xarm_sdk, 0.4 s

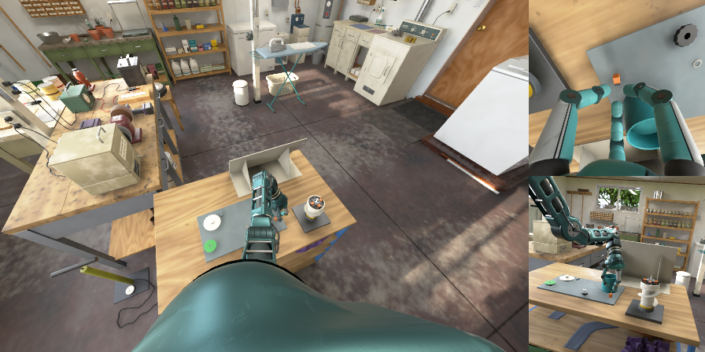R 481 -180 916, 0 0 -100, 65 76 0, 23, tips 0 -20 153, 17 10 152, -17 10 153. Base. Camera 103 -20 1713, 60 -16 -78, -26 -97 0
arm.set_servo_cartesian([480.9, -179.9, 915.8, -179.9, 0.1, 139.3])
arm.set_gripper_position(133)
arm.move_thumb(0.0, -20.1, 152.9)
arm.move_index(17.4, 10.1, 152.2)
arm.move_middle(-16.9, 9.8, 152.8)
base.move(0.0, 0.0, 0.0)

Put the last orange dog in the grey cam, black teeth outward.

arm.set_servo_cartesian([479.4, -180.1, 890.4, -179.8, 0.1, 136.8])
arm.set_gripper_position(134)
arm.move_thumb(0.0, -20.3, 153.0)
arm.move_index(17.4, 9.9, 153.1)
arm.move_middle(-16.8, 10.1, 152.7)
